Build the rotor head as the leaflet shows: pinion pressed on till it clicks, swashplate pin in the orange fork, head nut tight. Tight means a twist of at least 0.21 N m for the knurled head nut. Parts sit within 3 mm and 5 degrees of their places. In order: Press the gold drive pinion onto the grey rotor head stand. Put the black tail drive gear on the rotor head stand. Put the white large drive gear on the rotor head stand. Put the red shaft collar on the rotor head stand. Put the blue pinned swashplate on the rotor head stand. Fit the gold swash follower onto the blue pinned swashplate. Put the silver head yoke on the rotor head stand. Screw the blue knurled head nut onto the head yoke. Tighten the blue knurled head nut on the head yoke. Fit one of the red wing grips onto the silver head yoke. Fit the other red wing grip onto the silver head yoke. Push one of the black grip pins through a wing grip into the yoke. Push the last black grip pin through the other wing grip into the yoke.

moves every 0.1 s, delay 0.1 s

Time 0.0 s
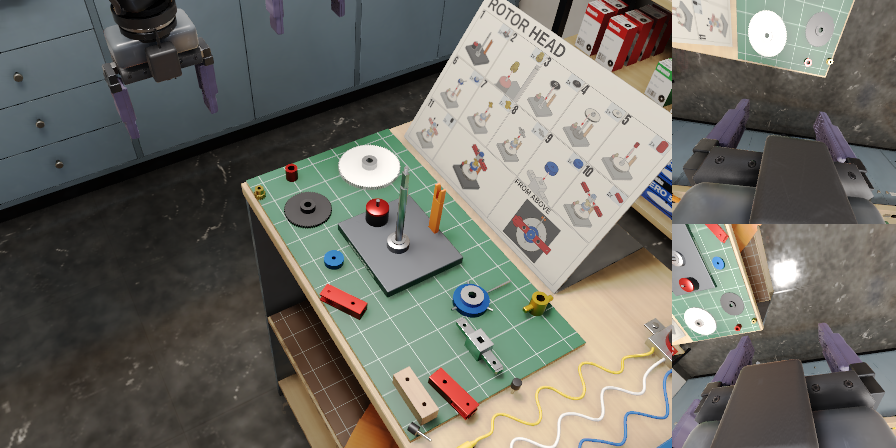C549 R445628404500600500412500453094e362582439 L487628462500600500412500452094e432578534

hold
B505498500
B517493500
B529488500
B535485500
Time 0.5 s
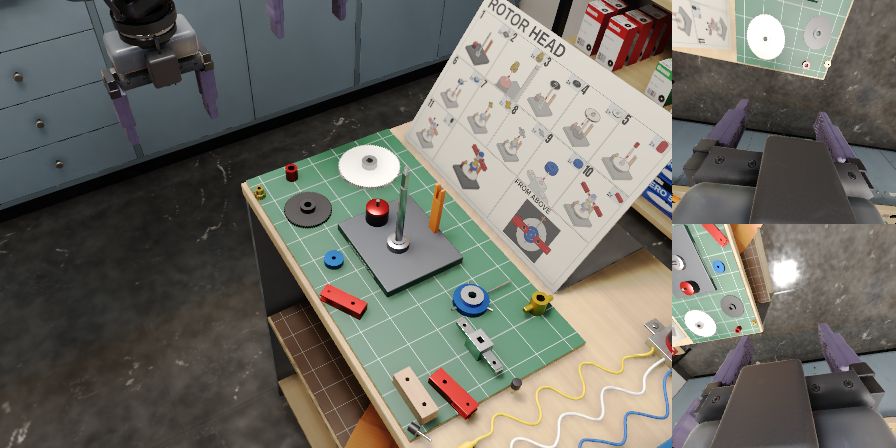C549 R446628397500600500412500453094e363582431 L488628455500600500412500452094e432578526

B531487500
B518492500
hold
hold
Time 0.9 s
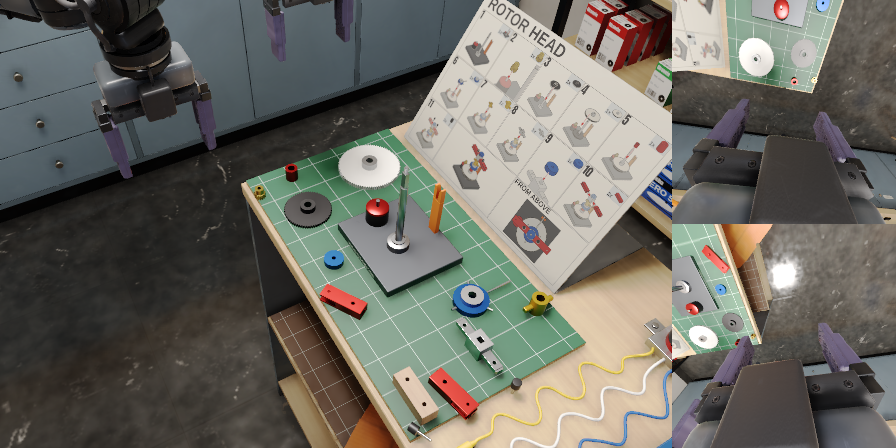C549 R447628386500600500412500453094e364582422 L489628445500600500412500452094e434578517

hold
hold
hold
L499502500500500500460
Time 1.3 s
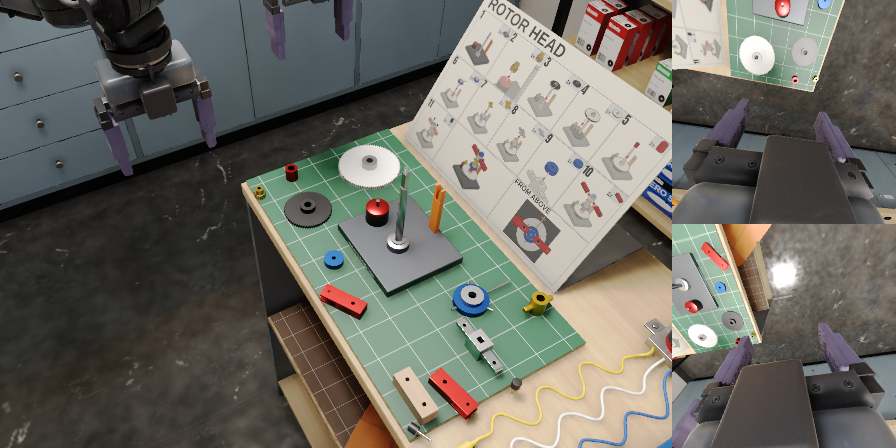C549 R447628387500600500412500453094e364582422 L489628446500600500412500452094e433578517

L496510498500500500460
L491520495500500500460
L486530492
L482538491500500500460
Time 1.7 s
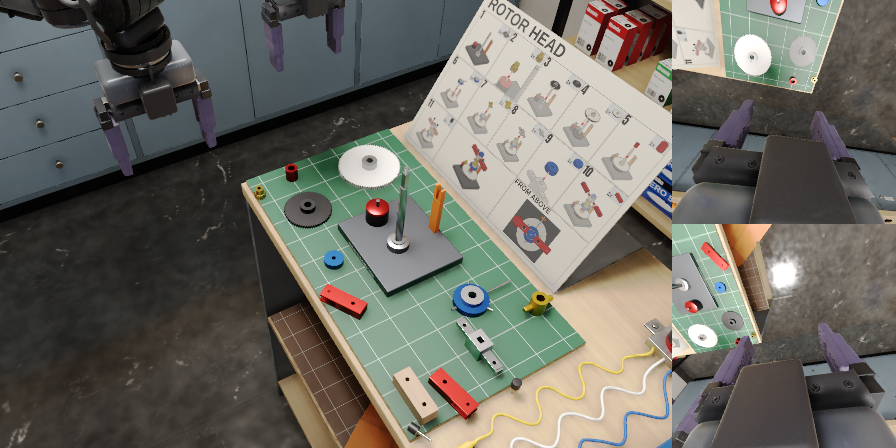C549 R447628387500600500412500453094e364582422 L485636444500600500412500452070e435578519

L481542490500500500460
L481543490499500500474
L481543489
L480543489
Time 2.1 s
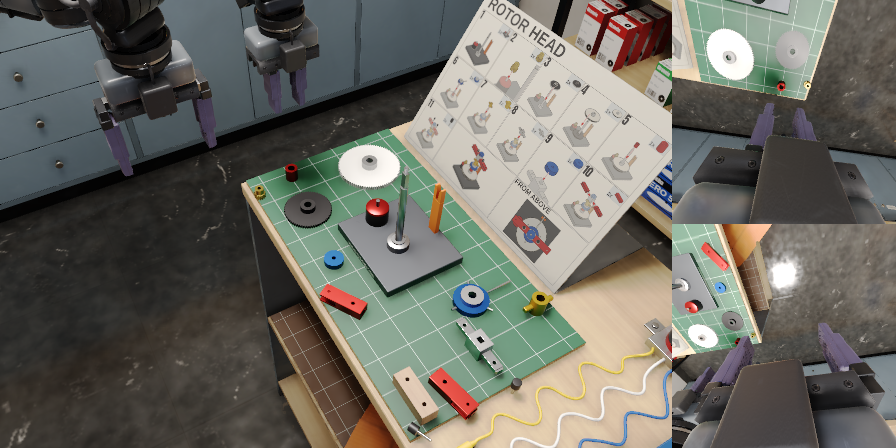C549 R447628387500600500412500453094e364582422 L477656439500600500412500452029e439579519

L480542489
L480542490
L481541490
L483538491
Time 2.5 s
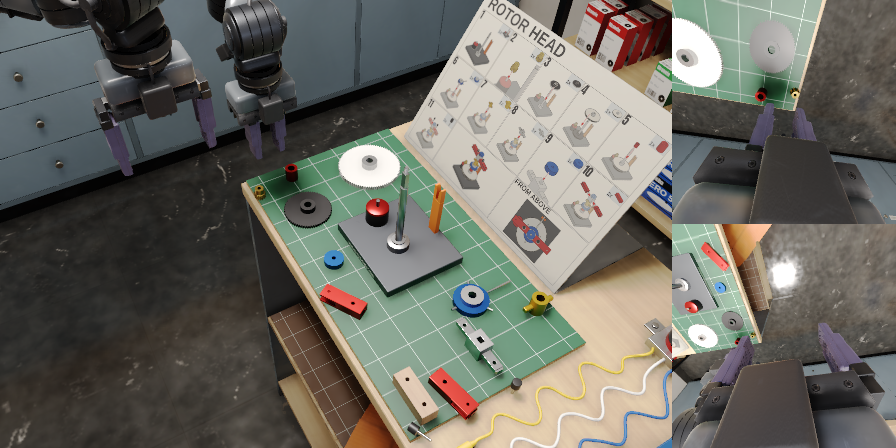C549 R447628387500600500412500453094e364582422 L468675435500600500412500452029e442582512

L489530494
L494520498
L498510499
hold
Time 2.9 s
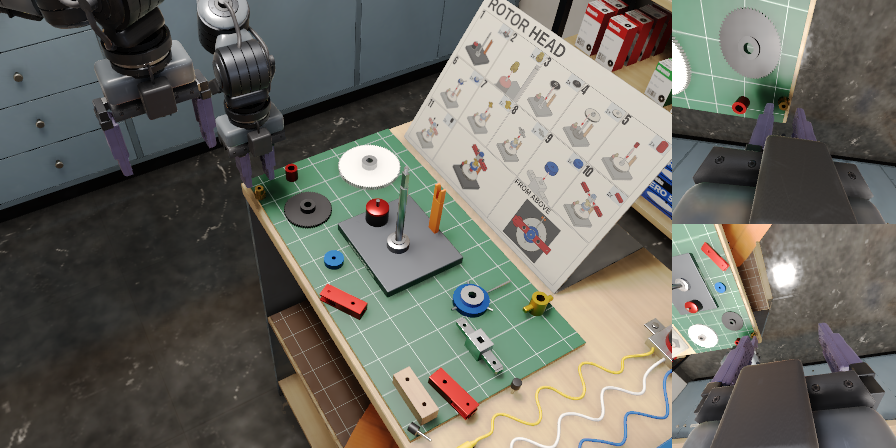C549 R447628387500600500412500453094e364582422 L465685433500600500412500452029e442583507

hold
hold
hold
L501509501
L501518501500499500500
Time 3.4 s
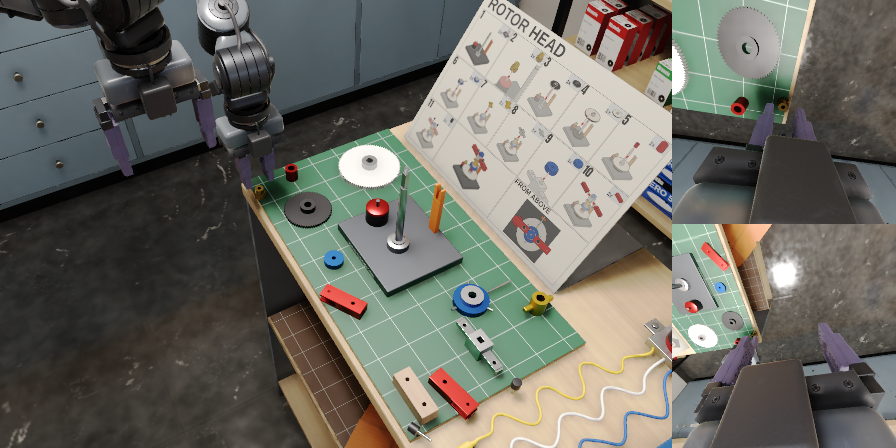C549 R447628387500600500412500453094e364582422 L465686433500600500412500452029e442583506

L500517500
L500513500
L500507501
hold
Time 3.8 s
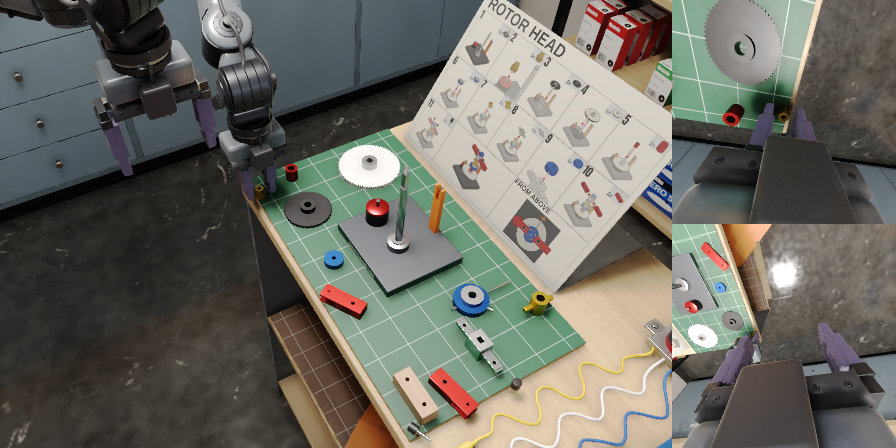C549 R447628387500600500412500453094e364582422 L465692433500600500412500452029e443584503

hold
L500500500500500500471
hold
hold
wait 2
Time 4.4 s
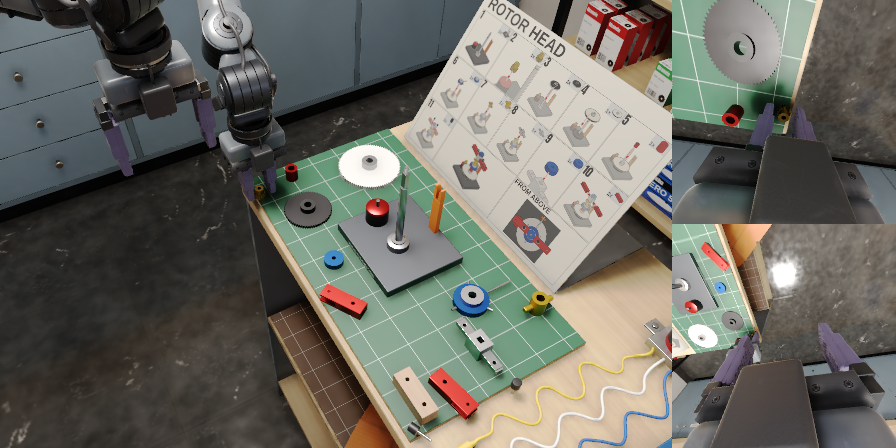C549 R447628387500600500412500453094e364582422 L465692433500600500412500452018e443584503

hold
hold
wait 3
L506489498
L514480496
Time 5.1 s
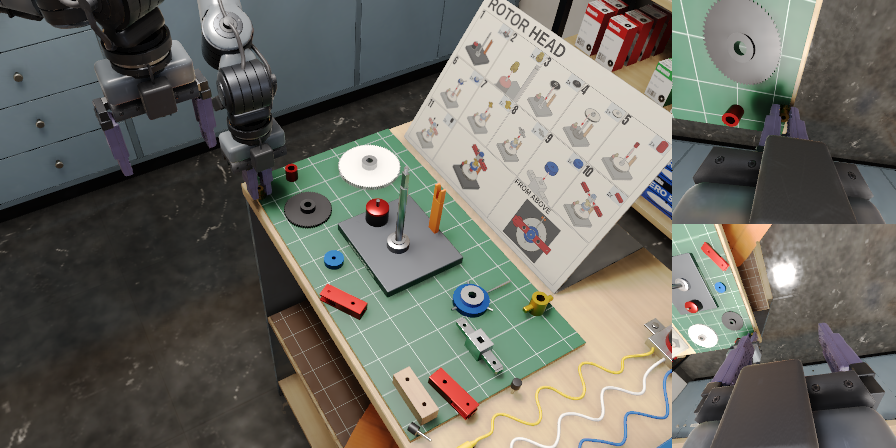C549 R447628387500600500412500453094e364582422 L465692433500600500412500452014e443584503

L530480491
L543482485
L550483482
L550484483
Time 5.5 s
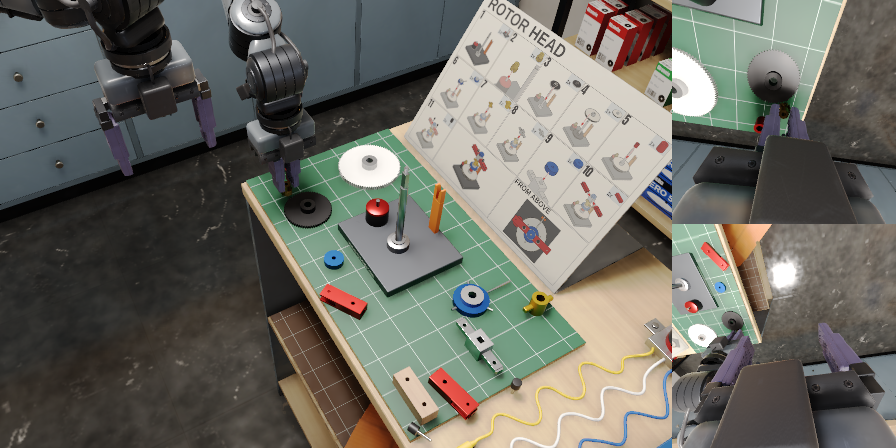C549 R447628387500600500412500453094e364582422 L483682427500600500412500452004e447585500

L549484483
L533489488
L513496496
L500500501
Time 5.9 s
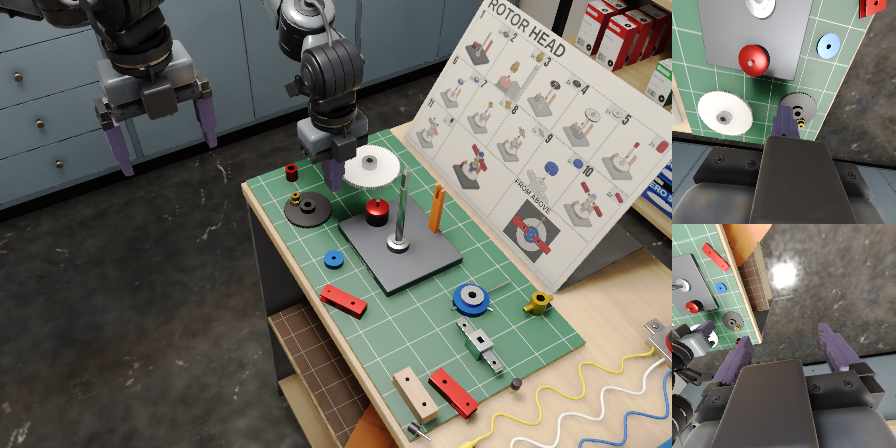C549 R447628387500600500412500453094e364582422 L497677422500600500412500452000e453585493

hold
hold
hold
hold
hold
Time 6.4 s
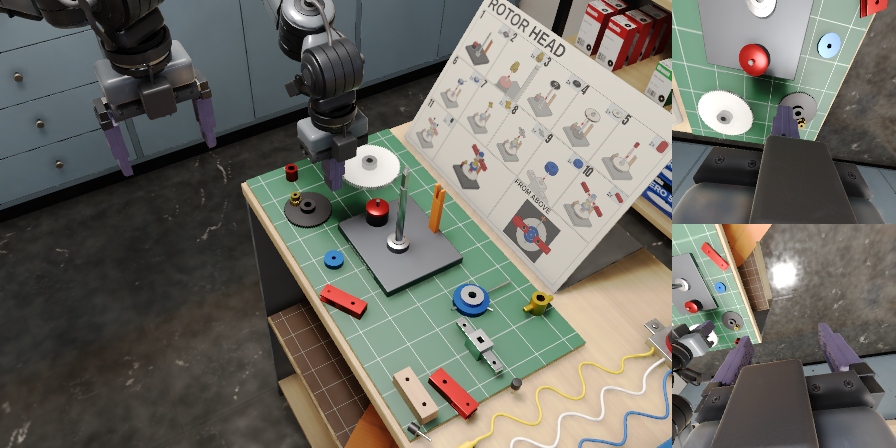C549 R447628387500600500412500453094e364582422 L497677422500600500412500452000e453585493

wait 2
L490502503500491500529
L479505507500481500500
L468509510500473500500
L466510511500469500500
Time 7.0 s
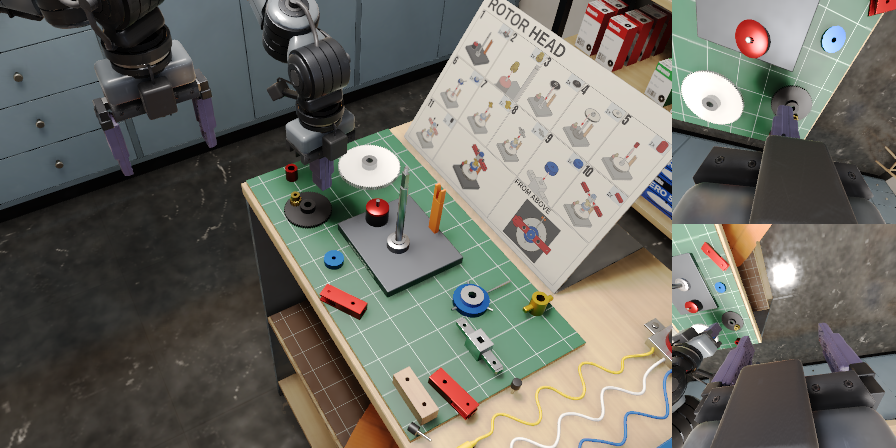C549 R447628387500600500412500453094e364582422 L489679425500600500428500431002e446585495

L474512509500476500500
L485513505501486500500
L495509502501494500500
hold
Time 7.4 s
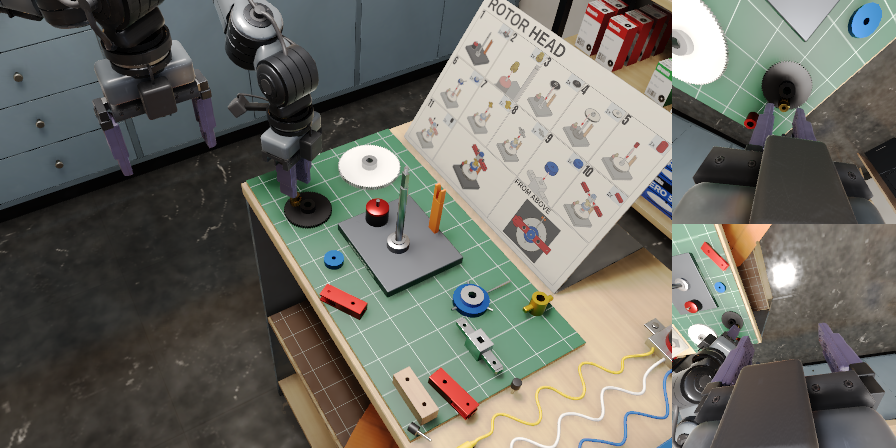C549 R447628387500600500412500453094e364582422 L481684428500600500448500415029e440584495

L500500500
hold
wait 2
L500507501499500500500
L500514501
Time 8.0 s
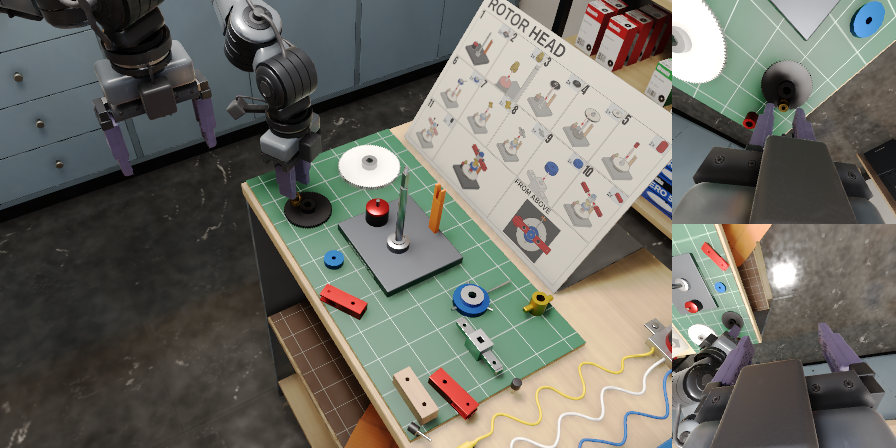C549 R447628387500600500412500453094e364582422 L481685428500600500448500415029e440584494

L500514500
L501510499
L500506500
hold
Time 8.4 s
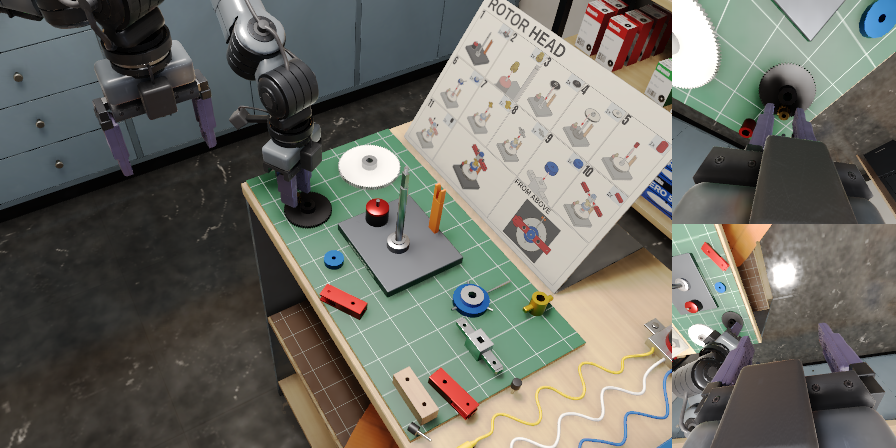C549 R447628387500600500412500453094e364582422 L481690428500600500448500415029e442584492

hold
L500500499500500500471
hold
hold
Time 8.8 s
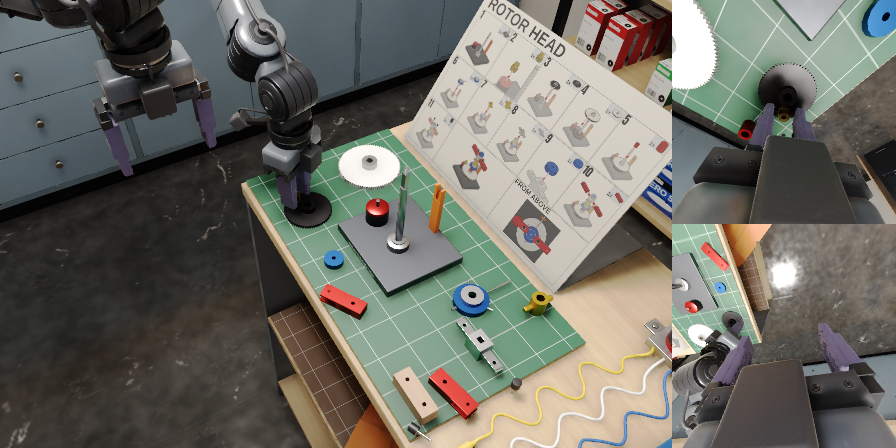C549 R447628387500600500412500453094e364582422 L481691428500600500448500415029e442584491

hold
hold
hold
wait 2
L504489499
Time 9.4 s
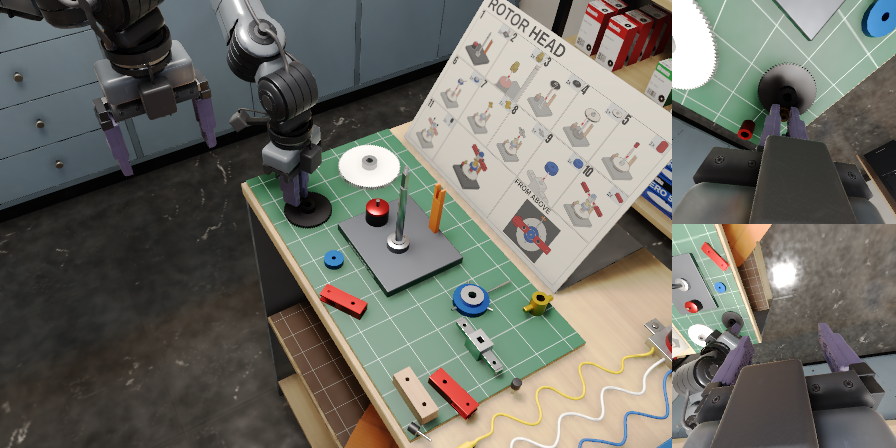C549 R447628387500600500412500453094e364582422 L481691428500600500448500415014e442584491

L511479497
L525478492
L538480487
L545480484
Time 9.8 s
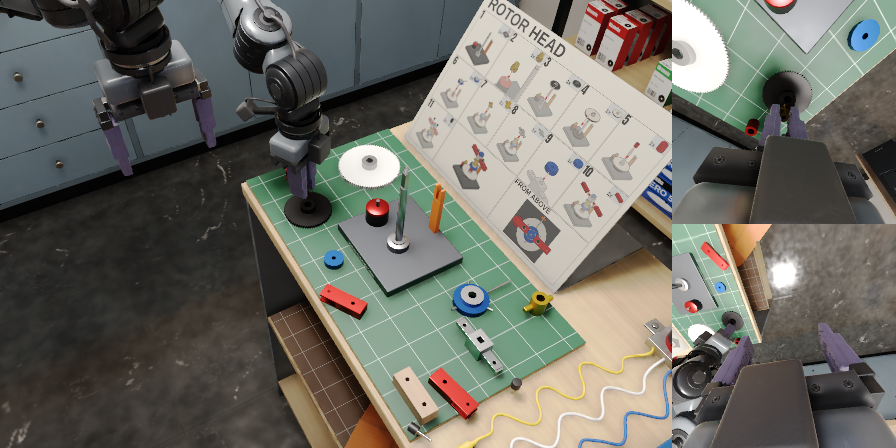C549 R447628387500600500412500453094e364582422 L488683425500600500447500415014e445585490

L545481485
L543481485
L541483486
L530493490
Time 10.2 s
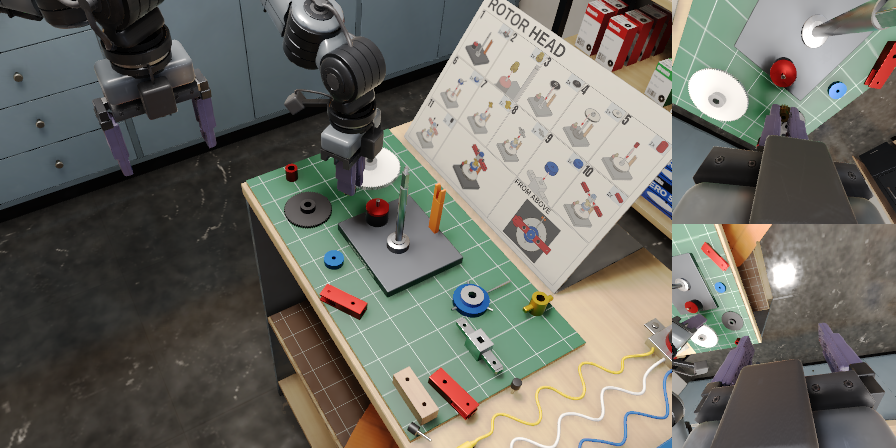C549 R447628387500600500412500453094e364582422 L508674418500600500448499415014e456585482

L517503495
L506504498500500499500
L502501499
hold
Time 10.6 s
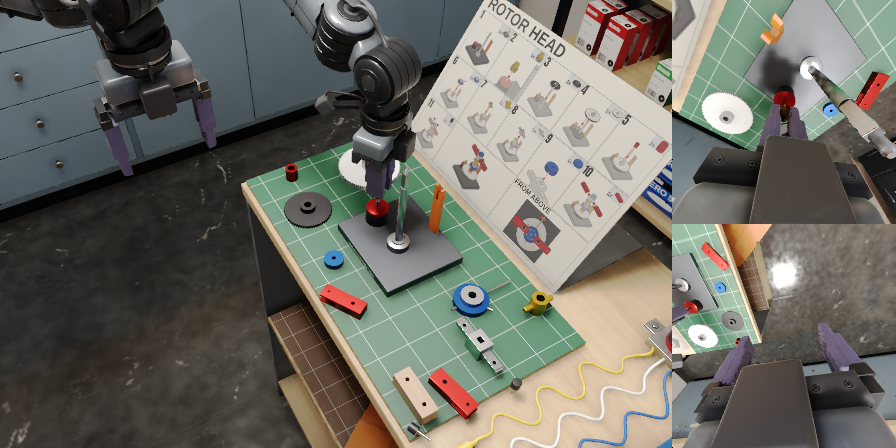C549 R447628387500600500412500453094e364582422 L515674416500600500448500415014e459584479

hold
hold
L500501500
L500503499
L500505499
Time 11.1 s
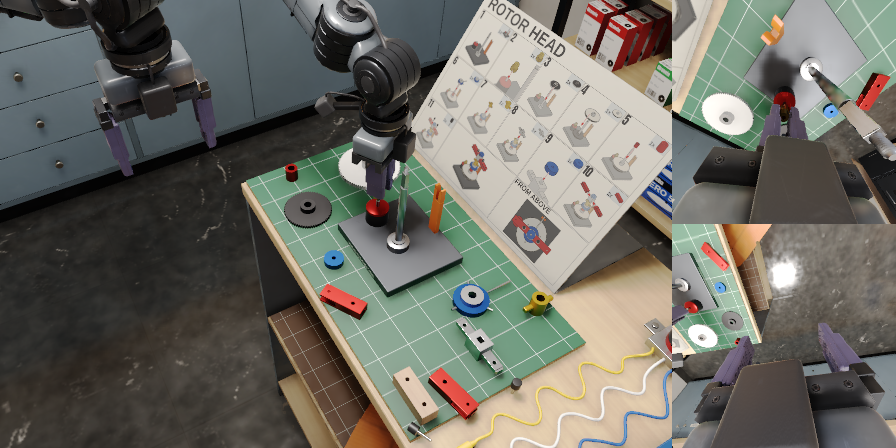C549 R447628387500600500412500453094e364582422 L515675416500600500448500415014e459584478

L500505500
L500505501
L500505500
L500505499
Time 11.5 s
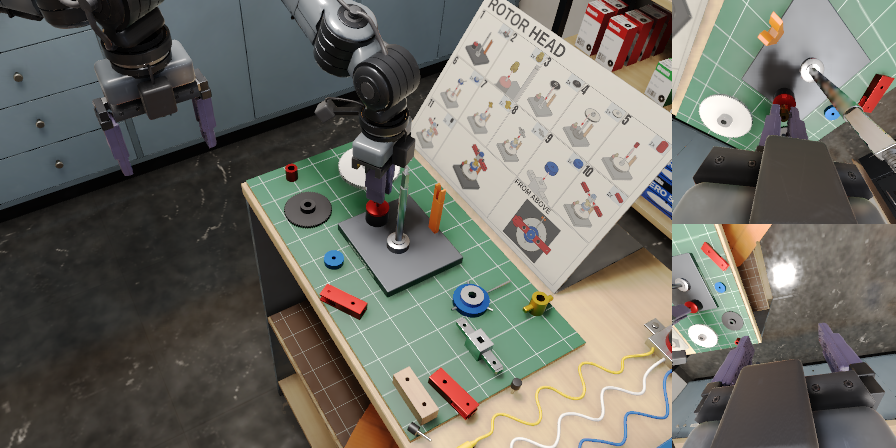C549 R447628387500600500412500453094e364582422 L515677416500600500448500415014e460584478

L500506500
L500505500
L500505500
L500505500
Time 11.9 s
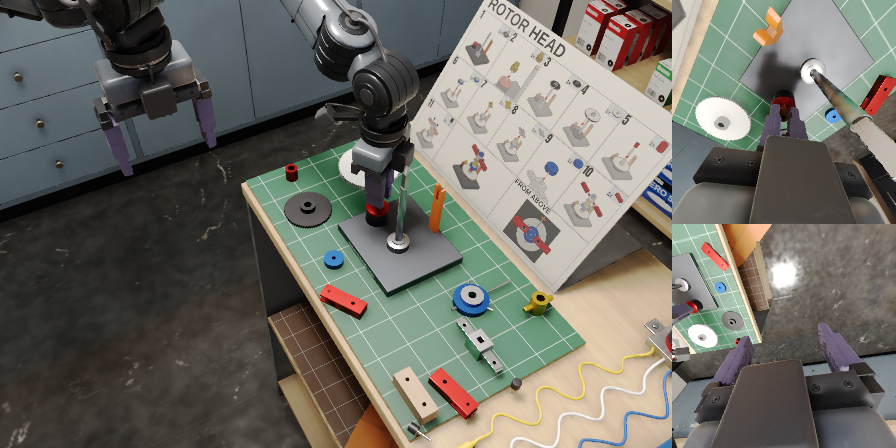C549 R447628387500600500412500453094e364582422 L515679416500600500448500415014e461584476

L500505500
L500508501
L500510501
L500509501
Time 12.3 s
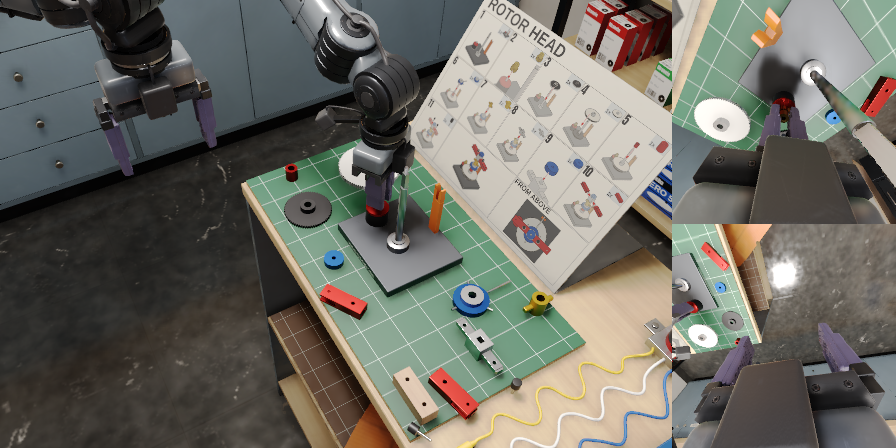C549 R447628387500600500412500453094e364582422 L515680416500600500448500415014e461583476

L500499500
hold
hold
hold
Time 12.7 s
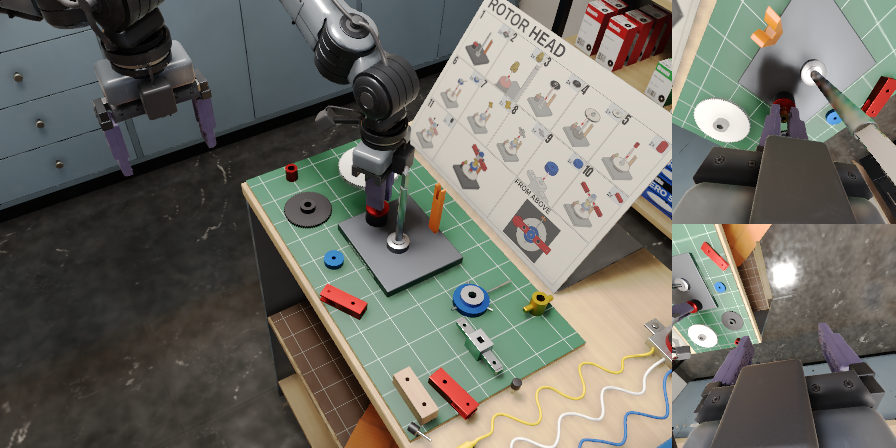C549 R447628387500600500412500453094e364583422 L515680416500600500448500415014e461584476

hold
hold
L500498501
L500497501
L500496501501500501500
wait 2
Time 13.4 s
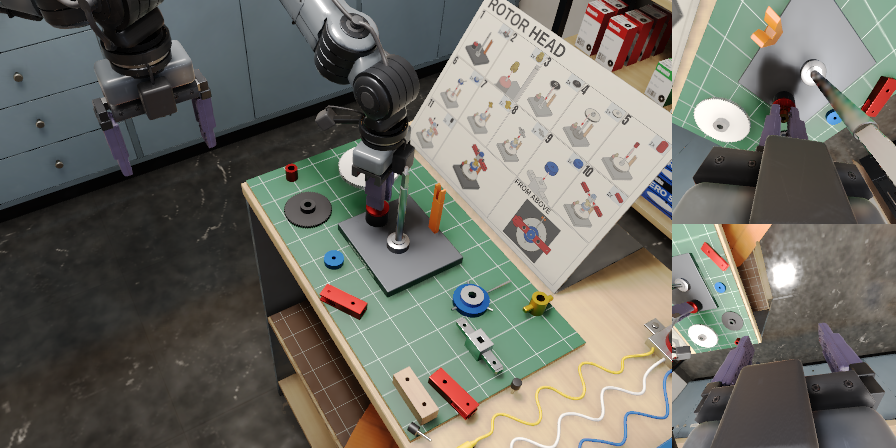C549 R447628387500600500412500453094e364582422 L515680416500600500448500415014e461584476

L500500500500500500500
hold
hold
hold
L500500501500500500511
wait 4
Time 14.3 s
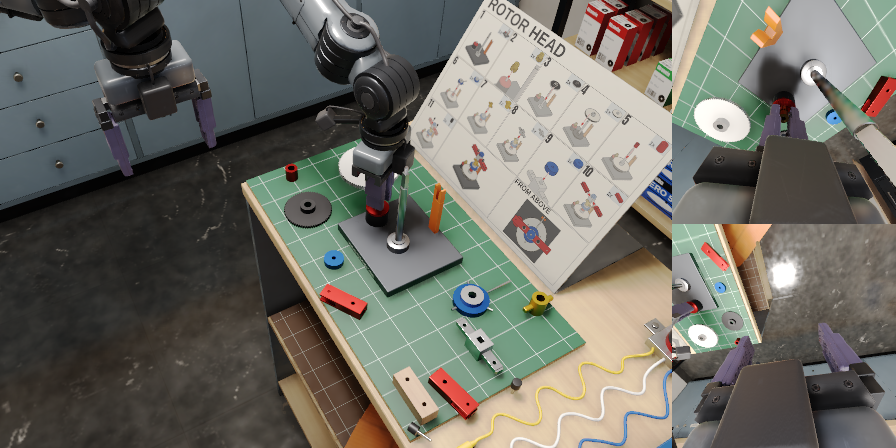C549 R447628387500600500412500453094e364582422 L515680416500600500448500415018e461584476

hold
hold
hold
L496490501498502499515
L489482503494505497500
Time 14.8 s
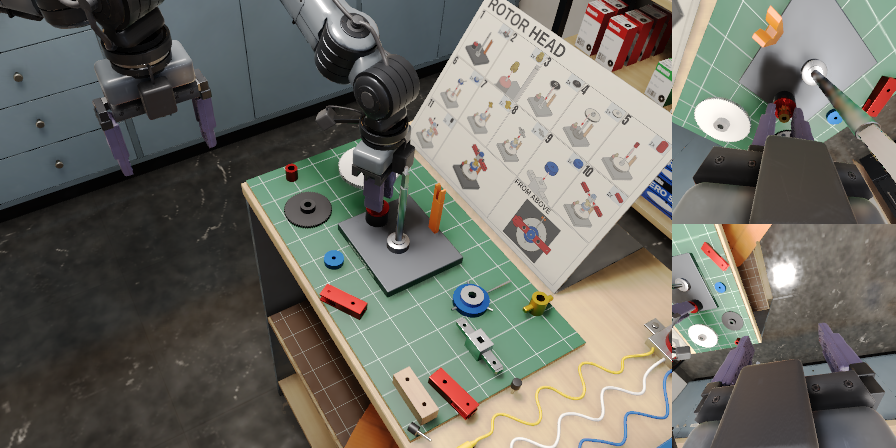C549 R447628387500600500412500453094e364582422 L514678416501600499447499416039e460584478

L478491506488511492500
L469503508483517487500
L464507509481519485500
L463506508481519483500
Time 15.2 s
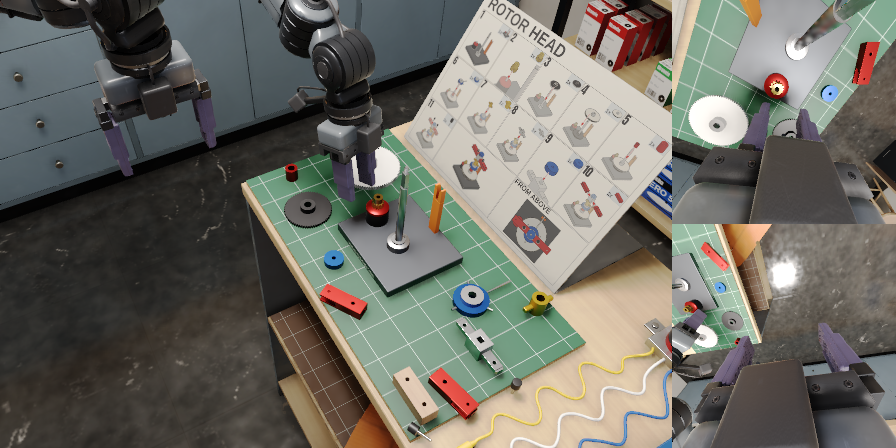C549 R447628387500600500412500453094e364582422 L502677420514596475428492431040e443584496

L464505507482518482500
L465506508483516482500
L474509506487511486500
L485511504493506492500
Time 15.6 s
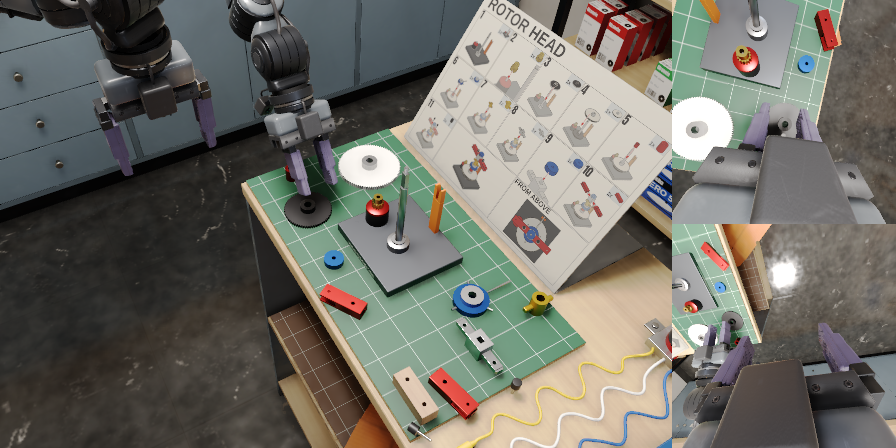C549 R447628388500600500412500453094e364582422 L488680423528582449413498450040e435580512

L495507500497503496500
hold
hold
hold
L499508499
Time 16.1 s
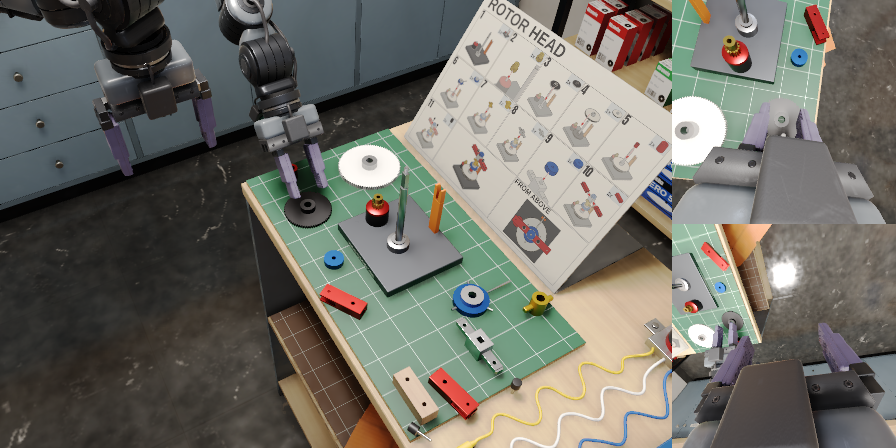C549 R447628387500600500412500453094e364582422 L487682423529579446412500452040e435580512

L499515499499500500500
L500516499
L501514500
L500511500
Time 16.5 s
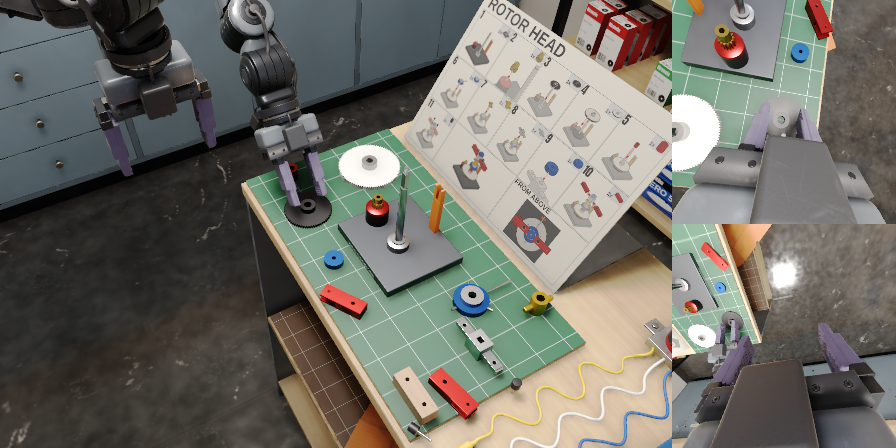C549 R447628387500600500412500453094e364582422 L487688423529579446412500452040e438582508

L500509500
hold
L500501500
hold
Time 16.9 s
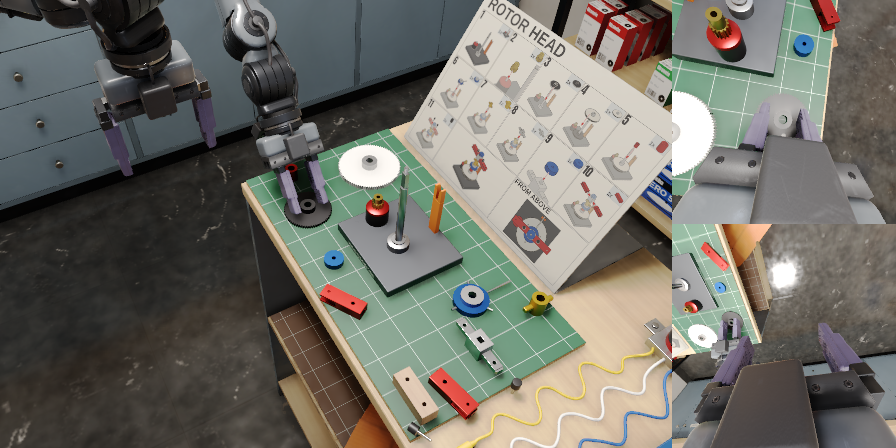C549 R447628387500600500412500453094e364582422 L487691423529579446412500452040e439582507

L499500500500500500460
L500500500
hold
hold
hold
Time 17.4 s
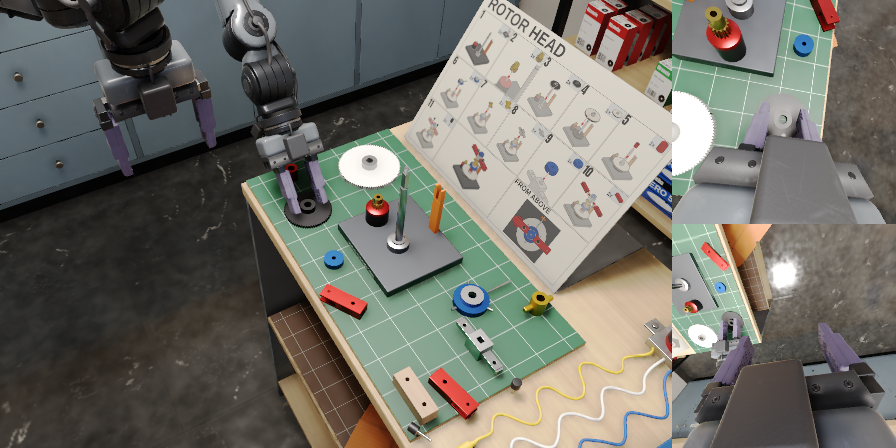C549 R447628387500600500412500453094e364582422 L487691423529579446412500452037e439582507

hold
hold
hold
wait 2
L501490499
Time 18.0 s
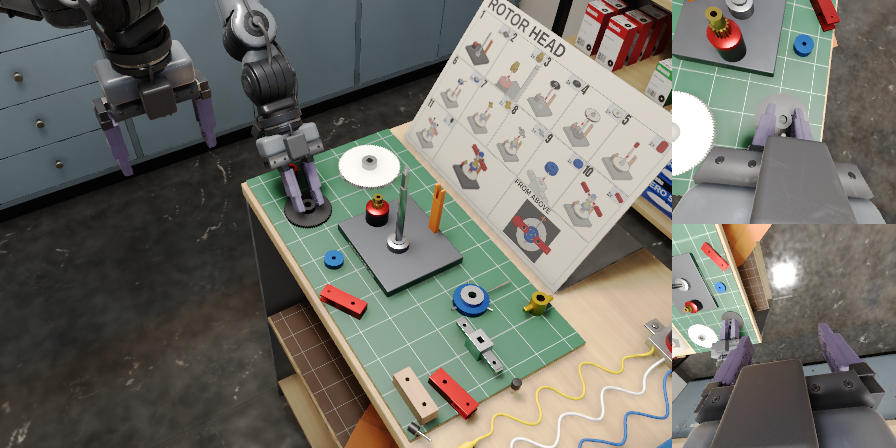C549 R447628387500600500412500453094e364582422 L487691423529579446412500452025e439582507

L504478497
L511469493
L518464489
L523460486
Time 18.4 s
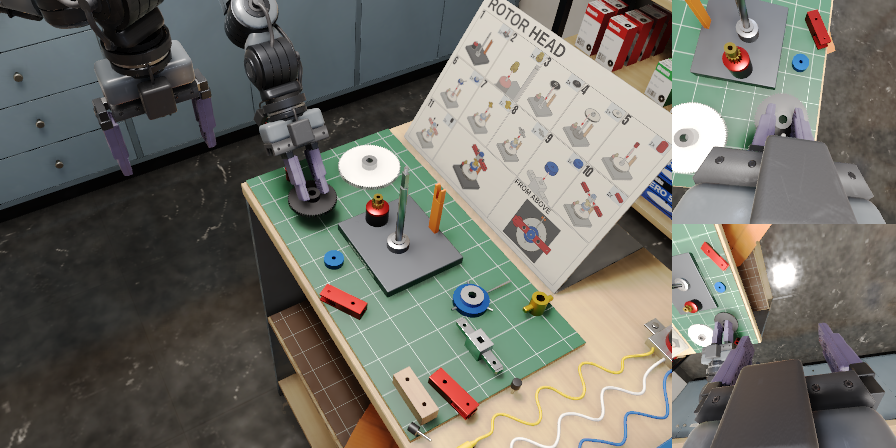C549 R447628387500600500412500453094e364582422 L491678420529579446412500452025e437581512

L523460485
L524460485
L524459485
L523459485e505502495
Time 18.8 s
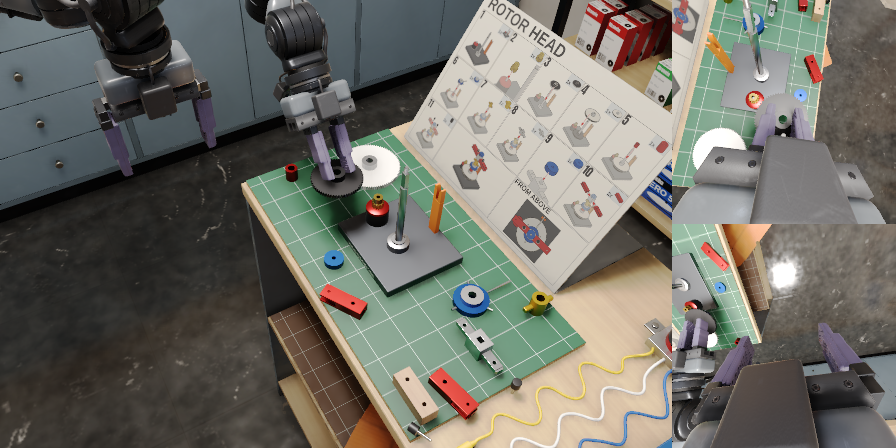C549 R447628387500600500412500453094e364582422 L502660413529579446412500452025e440581513

L523460486
L523461485
L526463484
L530473481
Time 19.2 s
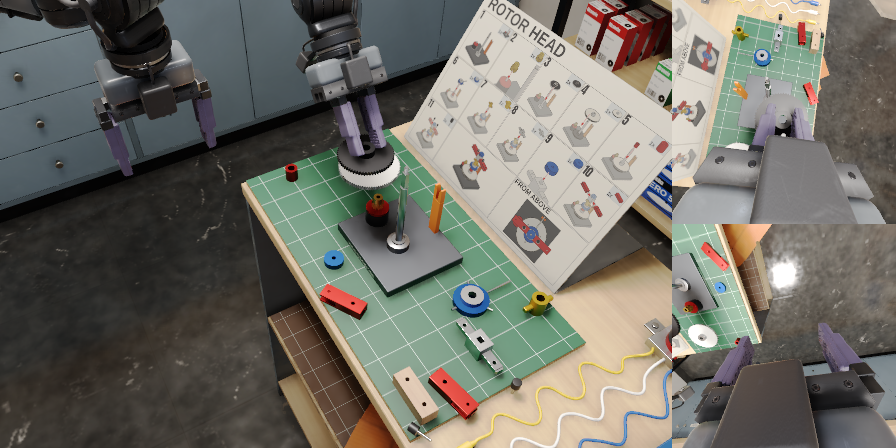C549 R447628387500600500412500453094e364582422 L512643407529579446412500452025e444583508

L533486480
L524499485
L513508492
L504508498
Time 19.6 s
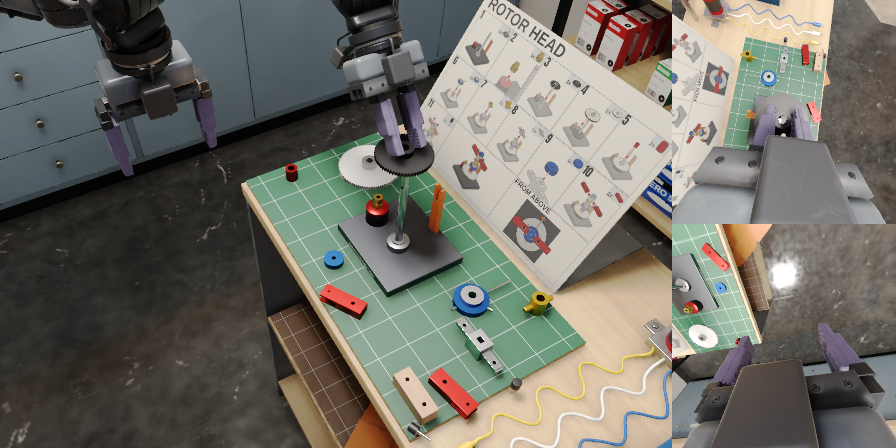C549 R447628387500600500412500453094e364582422 L523641400529579446412499452025e452585500

hold
L500500500
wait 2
L500505500
L500510500
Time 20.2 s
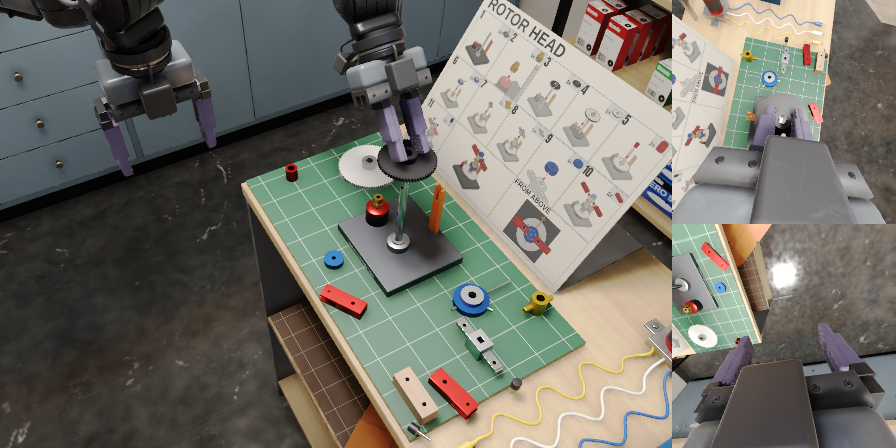C549 R447628387500600500412500453094e364582422 L523642400529579446412500452025e453585500

L500512500500500499500
L500512500
L500512500
L500512500
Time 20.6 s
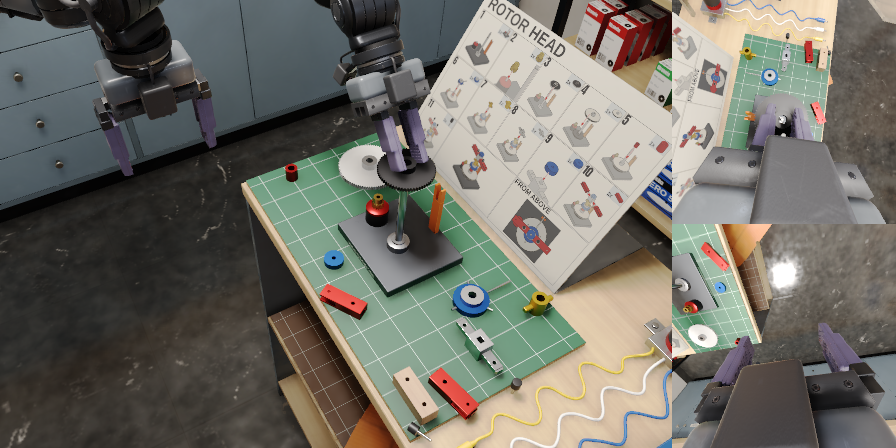C549 R447628387500600500412500453094e364582422 L523647400530578446412500452025e453585500

L500511500
L500512500
L500512500
L500512500
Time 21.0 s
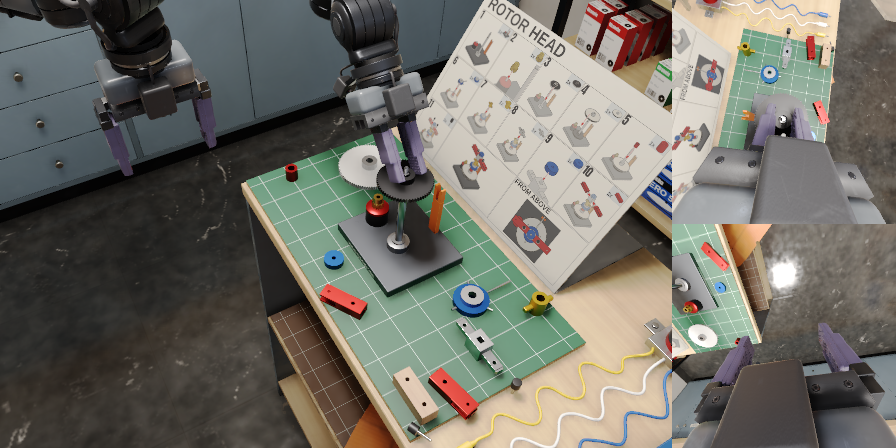C549 R447628387500600500412500453094e364582422 L523653400530578446412500452025e454585499

L500516500
L500521500
L500527500
L500531500
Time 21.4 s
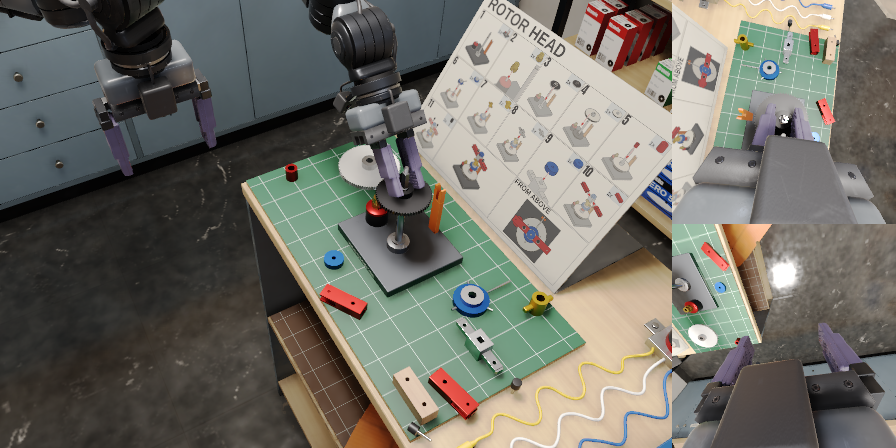C549 R447628387500600500412500453094e364582422 L523660400530578446412500452025e456585497

L500532500
L500531500
L500529500
L500526500
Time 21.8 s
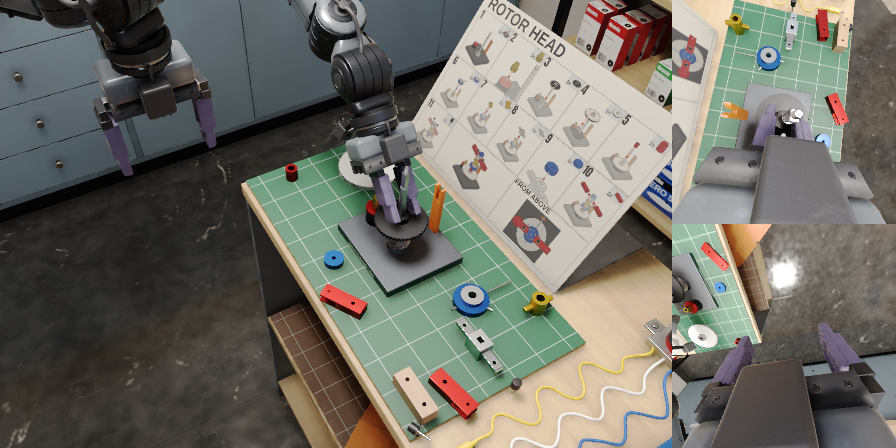C549 R447628387500600500412500453094e364582422 L523675400530578446412500452025e461585490

L500518500
L500510500
L500505500
hold
